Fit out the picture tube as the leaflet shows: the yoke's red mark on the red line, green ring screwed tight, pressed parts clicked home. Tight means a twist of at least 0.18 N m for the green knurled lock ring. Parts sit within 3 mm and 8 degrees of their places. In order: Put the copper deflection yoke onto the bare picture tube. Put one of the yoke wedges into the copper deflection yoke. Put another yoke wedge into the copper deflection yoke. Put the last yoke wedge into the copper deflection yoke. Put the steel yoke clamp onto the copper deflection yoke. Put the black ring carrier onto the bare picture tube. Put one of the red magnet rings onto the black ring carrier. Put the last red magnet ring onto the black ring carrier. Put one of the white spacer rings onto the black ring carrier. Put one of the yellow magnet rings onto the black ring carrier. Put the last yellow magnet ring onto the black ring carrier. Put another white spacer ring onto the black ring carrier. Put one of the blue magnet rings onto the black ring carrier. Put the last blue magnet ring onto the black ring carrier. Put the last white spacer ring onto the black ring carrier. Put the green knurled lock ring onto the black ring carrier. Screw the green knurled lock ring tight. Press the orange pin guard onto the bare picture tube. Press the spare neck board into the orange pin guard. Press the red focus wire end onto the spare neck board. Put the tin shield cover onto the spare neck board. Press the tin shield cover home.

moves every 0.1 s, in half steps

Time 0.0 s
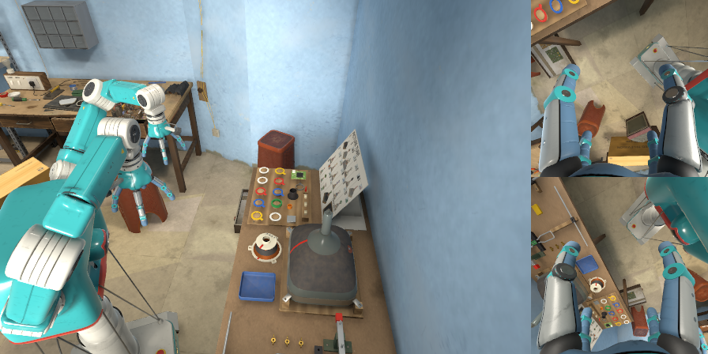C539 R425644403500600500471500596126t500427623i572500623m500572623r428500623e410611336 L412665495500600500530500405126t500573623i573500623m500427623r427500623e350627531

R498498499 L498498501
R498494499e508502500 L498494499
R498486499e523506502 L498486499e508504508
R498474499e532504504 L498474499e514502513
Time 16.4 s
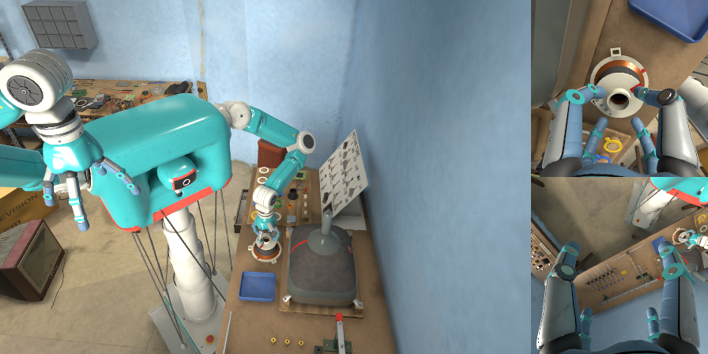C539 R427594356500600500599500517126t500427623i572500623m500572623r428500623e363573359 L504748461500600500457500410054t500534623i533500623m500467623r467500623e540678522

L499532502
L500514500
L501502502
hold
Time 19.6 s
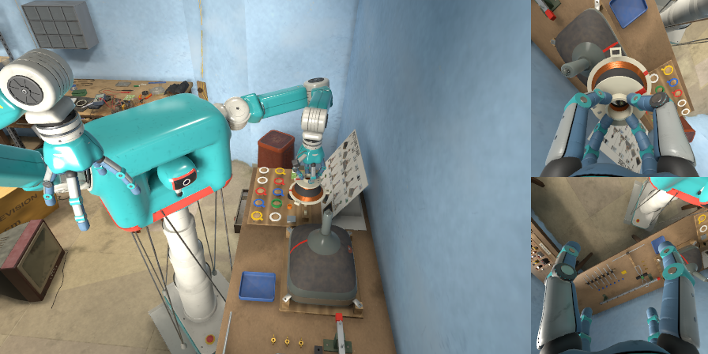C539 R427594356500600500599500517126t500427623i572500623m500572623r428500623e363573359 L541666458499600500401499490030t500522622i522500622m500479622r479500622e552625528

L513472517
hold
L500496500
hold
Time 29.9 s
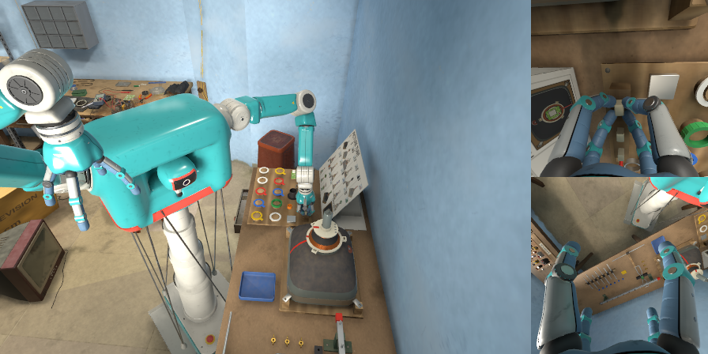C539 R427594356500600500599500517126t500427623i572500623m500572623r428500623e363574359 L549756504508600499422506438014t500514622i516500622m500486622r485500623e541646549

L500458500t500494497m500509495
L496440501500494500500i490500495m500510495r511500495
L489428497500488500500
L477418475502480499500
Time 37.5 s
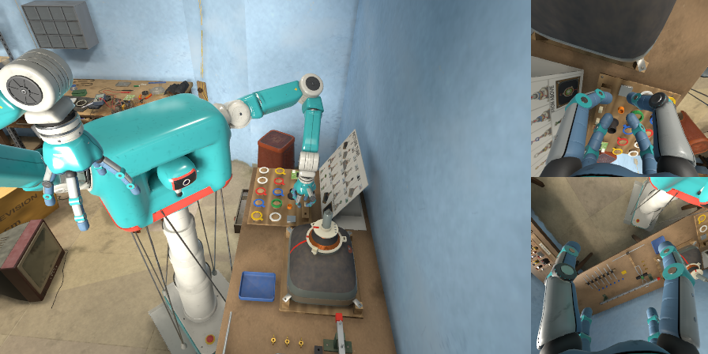C539 R427594356500600500599500517126t500427623i572500623m500572623r428500623e363573359 L542726489495600505443501418032t500523623i522500623m500477623r477500623e546628543

L518560609495524505500
L516560608495526505500
L518562601495526505500
L519562590495522505500
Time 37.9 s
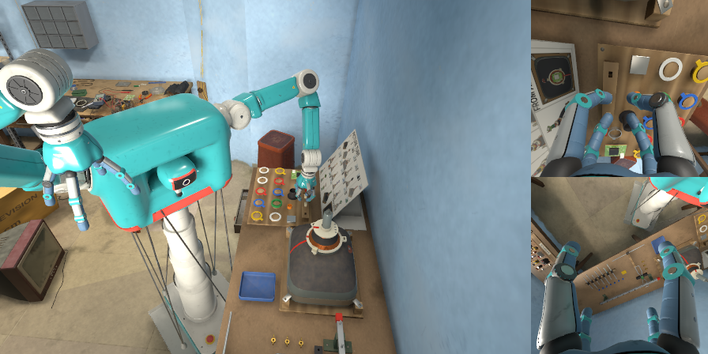C539 R427594356500600500599500517126t500427623i572500623m500572623r428500623e363573359 L546740512492600502429496430032t500523623i522500623m500477623r477500623e542625549

L521558557495518503500
L521548525497514503500
L512526507498508501500
hold
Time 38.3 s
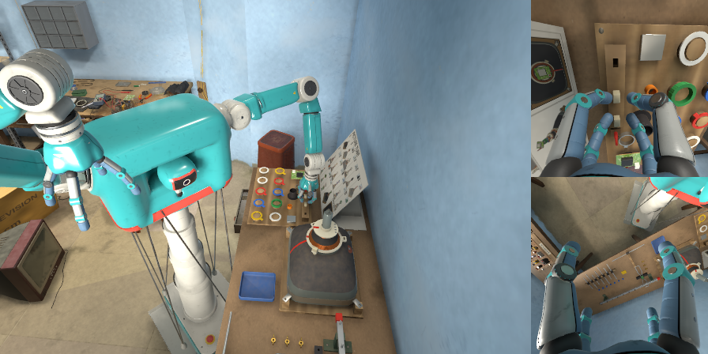C539 R428594356500600500599500517126t500427623i572500623m500572623r428500623e363573359 L550749518491600501423493436032t500523623i522500623m500477623r477500623e542631549

hold
hold
L502514499500502500500
L504532501
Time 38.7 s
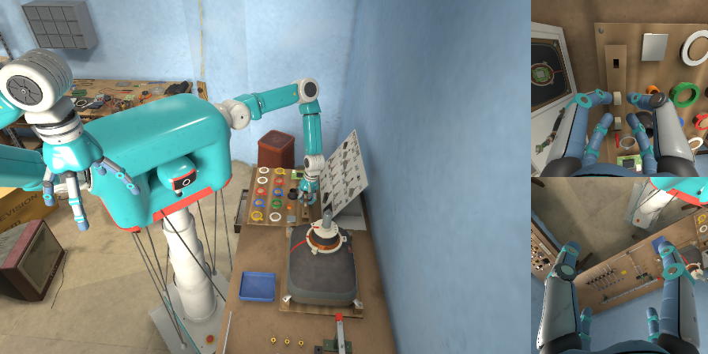C539 R427594356500600500599500517126t500427623i572500623m500572623r428500623e363573359 L550751518491600501423493437032t500523623i522500623m500477623r477500623e542632549

L502534501e509530487
L501526502e506522490
L499512498500502500500
hold
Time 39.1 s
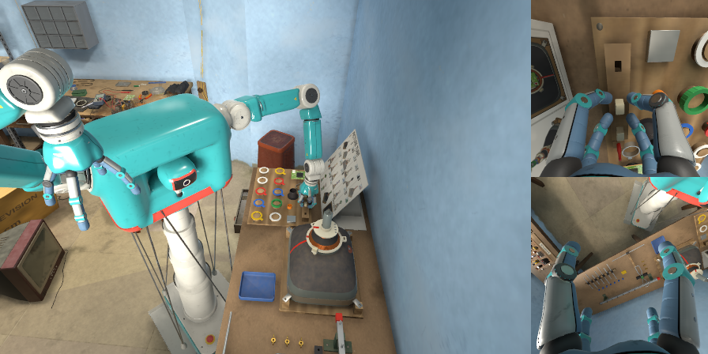C539 R427594356500600500599500517126t500427623i572500623m500572623r428500623e363574359 L550756518491600501422493438032t500523623i522500623m500477623r477500623e543637547

L500500500500500500500
Lt500496500i496500500m500504500r504500500
Lt500495500i495500500
Lm500504500r505500500
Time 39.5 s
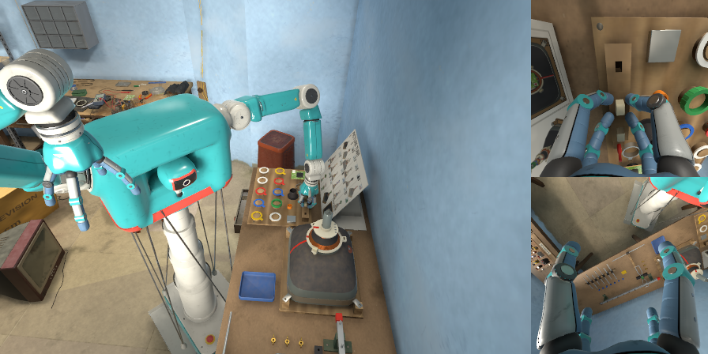C539 R427594356500600500599500517126t500427623i572500623m500572623r428500623e363574359 L551756518491600501422493438025t500519623i519500623m500480623r480500623e544638547

Lt500495500i495500500m500505500r505500500
Lt500496500i496500500r505500500
Lt500498499i497500499m500502499r502500499
Lt500495498i492500497m500507497r507500497
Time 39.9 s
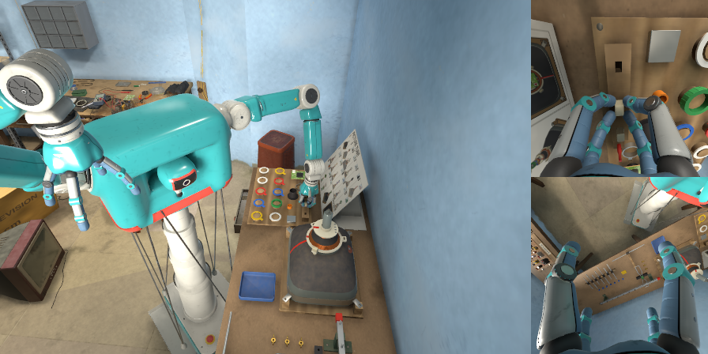C539 R427594356500600500599500517126t500427623i572500623m500572623r428500623e363574359 L551756518491600501422493438019t500515623i516500623m500483623r484500623e544638547

Lt500492496i488500494m500512494r512500494
Lt500492496i487500494m500512494r512500494
Lt500494497i490500495m500509496r510500496
Lt500496498i493500496m500507497r507500497
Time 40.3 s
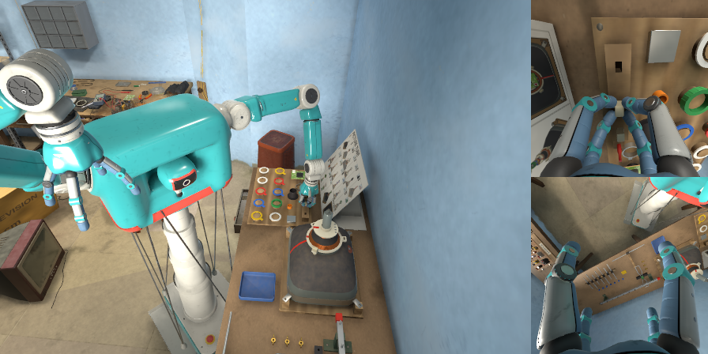C539 R427594356500600500599500517126t500427623i572500623m500572623r428500623e363574359 L551756518491600501422493438015t500514622i514500622m500485622r485500622e544638547

hold
hold
hold
L499476502
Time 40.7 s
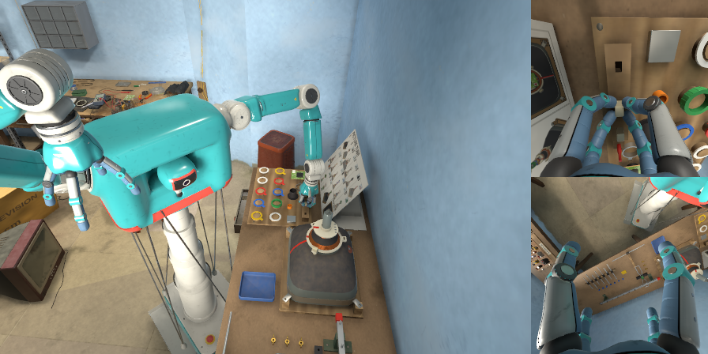C539 R427594356500600500599500517126t500427623i572500623m500572623r428500623e363574359 L550756518490600501422493438016t500514622i515500622m500485622r485500622e544638547

L498452501
L496432501
L491420496501500502500
L494406470
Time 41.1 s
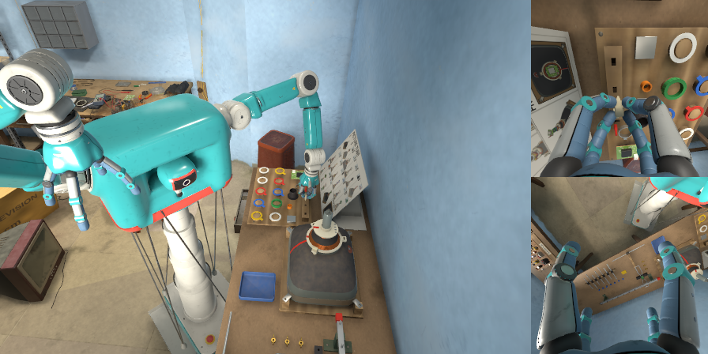C539 R427594356500600500599500517126t500427623i572500623m500572623r428500623e363574359 L549740517490599501422493437016t500514622i515500622m500485622r485500622e542626549

L499396442499500502500
L506396422499500504500
L510402411
L512406406501500504500
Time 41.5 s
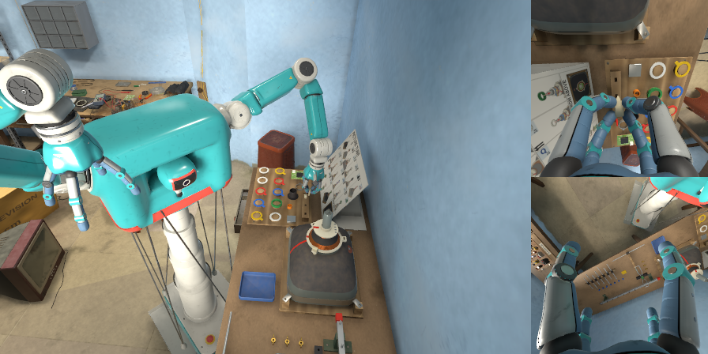C539 R427594356500600500599500517126t500427623i572500623m500572623r428500623e363574359 L551718499488599501422491438016t500514622i515500622m500485622r485500622e540615548

L517408407
L530418403501502502500
L549434402501502502500
L570454405499500504500
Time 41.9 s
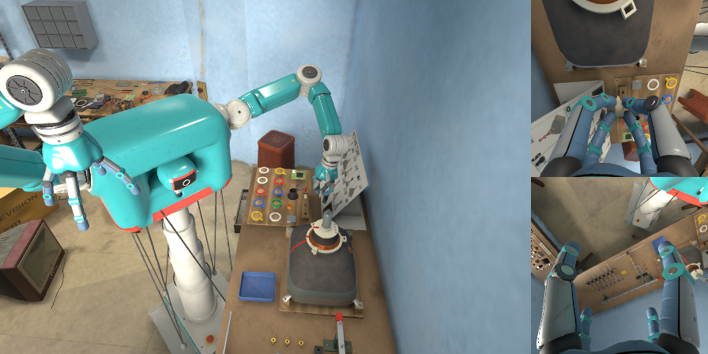C539 R427594356500600500599500517126t500427623i572500623m500572623r428500623e363574359 L559702477486599501422490438016t500514622i515500622m500485622r485500622e545619542

L585472407499500504500e546556424
L589484406e545558405
L579490401501500502500i491500497m500509496r509500496
L546500391501500502500t500495498i490500496m500510496r510500495
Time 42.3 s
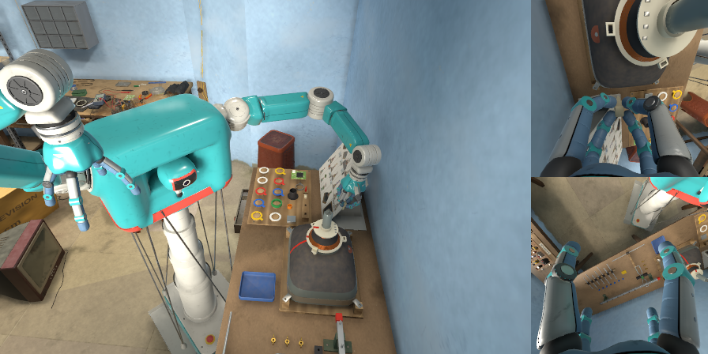C539 R427594356500600500599500517126t500427623i572500623m500572623r428500623e363574359 L577699455483598501422487438015t500514622i515500622m500485622r485500622e554633522

L513510383500500500500t500494497i489500495m500511495r512500494
L491518393500500500500
L480520414t500496499i493500497m500507497r507500497
L483526451
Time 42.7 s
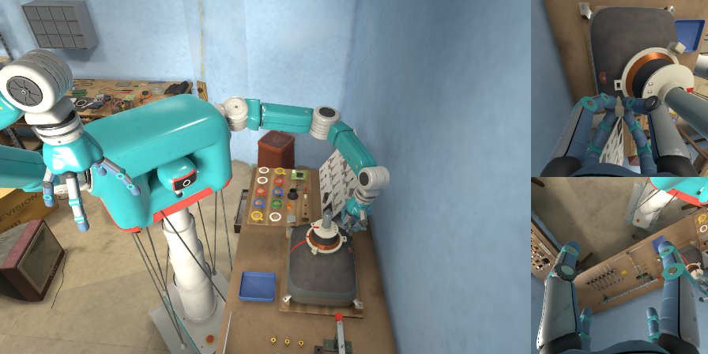C539 R427594355500600500599500517126t500427623i572500623m500572623r428500623e363574359 L575703433482598502422487439015t500514622i514500623m500485622r485500622e557641501

L489530480498500501500
L495520497
hold
hold
L498496501
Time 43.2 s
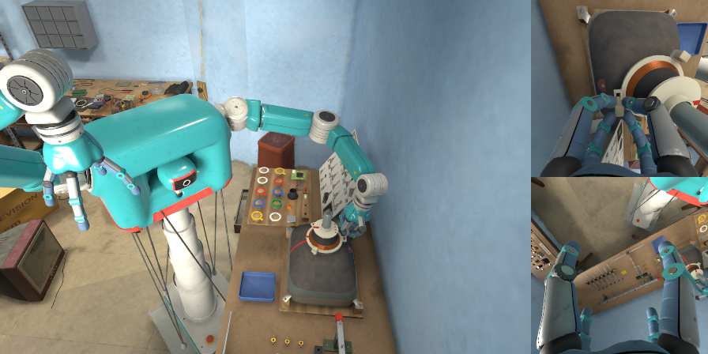C539 R427594356500600500599500517126t500427623i572500623m500572623r428500623e363574359 L574707432482598501422486439016t500514623i515500623m500485622r485500622e556643498

hold
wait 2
L497496503
hold
hold
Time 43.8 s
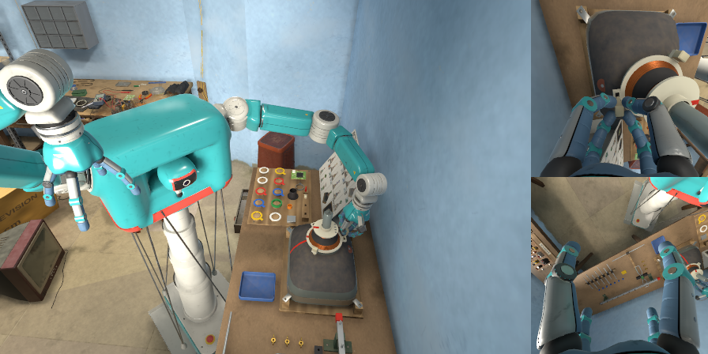C539 R427594356500600500599500517126t500427623i572500623m500572623r428500623e363574359 L574707432482598501422486439016t500514623i515500623m500485622r485500622e556643498

L501498502
hold
L500500500
L498504501500498500500
